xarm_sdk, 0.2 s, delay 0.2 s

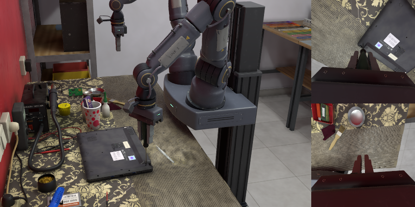R 341 -377 233, 0 0 -100, 0 -100 0, 8. L 361 381 131, -1 0 -100, 58 -82 0, 26. Base. Camera 588 1452 747, -22 -89 -41, -97 23 1
right.set_servo_cartesian([341.2, -377.0, 233.0, -179.9, 0.0, 0.2])
right.set_gripper_position(59)
left.set_servo_cartesian([360.8, 381.2, 130.8, -179.9, 0.4, 35.3])
left.set_gripper_position(203)
base.move(0.0, 0.0, 0.0)

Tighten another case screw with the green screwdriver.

right.set_servo_cartesian([341.3, -377.2, 232.8, -179.8, 0.0, 0.2])
right.set_gripper_position(68)
left.set_servo_cartesian([361.8, 381.8, 131.5, -179.7, 0.1, 86.7])
left.set_gripper_position(0)
base.move(-0.1, 0.0, 0.0)
